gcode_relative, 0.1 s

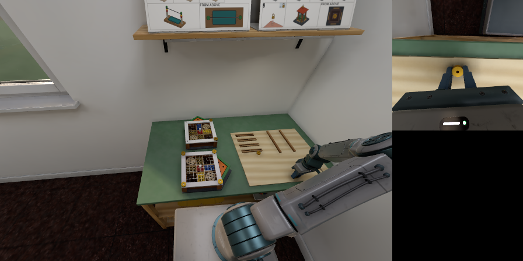R 322 -457 25, 0 0 -100, -14 99 -1, 23. Base. Camera 4 144 772, 69 -5 -72, -7 -100 0

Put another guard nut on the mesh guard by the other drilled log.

G91 G1 X0.1 Y0.3 Z5.8 A0.0 B0.0 C0.0 S13.2
